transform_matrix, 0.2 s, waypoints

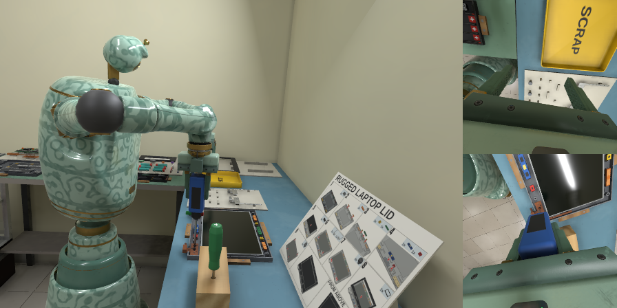R 439 -252 176, 1 -1 -100, 100 1 1, 42. L 362 357 145, 0 0 -100, 100 0 0, 97. Base. Camera 565 -1100 488, -4 98 -21, 100 6 7
right matrix: -0.007 1.000 0.008 0.439 1.000 0.007 -0.008 -0.252 -0.008 0.008 -1.000 0.176; gripper: 0.042
left matrix: -0.001 1.000 -0.003 0.362 1.000 0.001 0.003 0.357 0.003 -0.003 -1.000 0.145; gripper: 0.097
base: 0.000 0.000 0.000

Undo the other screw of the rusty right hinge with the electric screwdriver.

right matrix: -0.009 1.000 0.006 0.439 1.000 0.009 -0.001 -0.251 -0.001 0.006 -1.000 0.193; gripper: 0.032
left matrix: -0.001 1.000 -0.004 0.363 1.000 0.001 0.004 0.357 0.004 -0.004 -1.000 0.144
